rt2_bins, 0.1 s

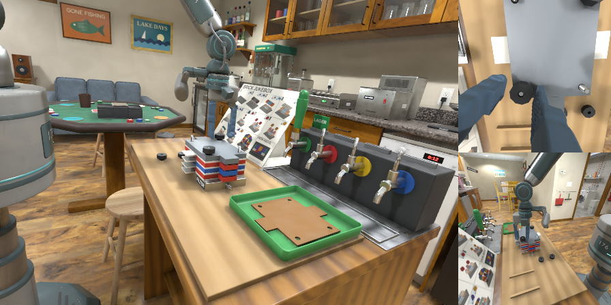R 588 -202 120, 1 0 -100, -92 39 -1, 41. Camera 228 -828 295, 53 79 -30, 84 -53 10

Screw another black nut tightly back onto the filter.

0 128 127 128 127 127 142 138
